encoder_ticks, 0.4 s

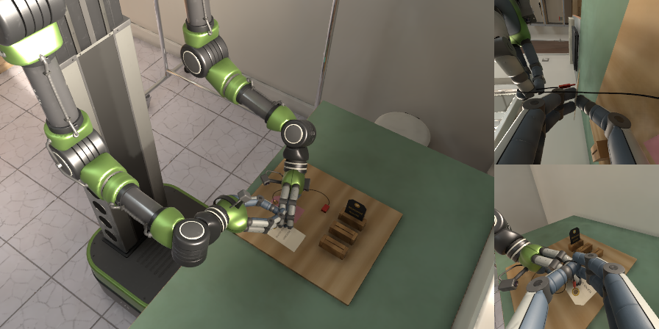R joints 4 -4 97 75 -96 14, 515 -40 961, 61 72 -34, 76 -64 0, 0, tips 0 -3 146, 12 3 147, -12 3 147. L joints -7 -3 87 39 -62 -75, 528 -15 893, 40 -91 -12, 5 15 -99, 0, tips 0 6 145, 12 -7 146, -12 -7 146. Torso joints 696. Base. Camera 786 -572 1865, -35 52 -78, 82 58 1
2095,1999,3147,2903,954,2204,0,0,-3,146,12,3,147,-12,3,147,1970,2018,3037,2496,1345,1197,0,0,6,145,12,-7,146,-12,-7,146,696,0,0,2048

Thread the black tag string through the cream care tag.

2095,1999,3147,2903,954,2204,0,0,11,139,12,-8,141,-12,-9,142,1980,2020,3048,2499,1328,1192,0,0,-5,140,12,3,141,-12,1,142,696,0,0,2048
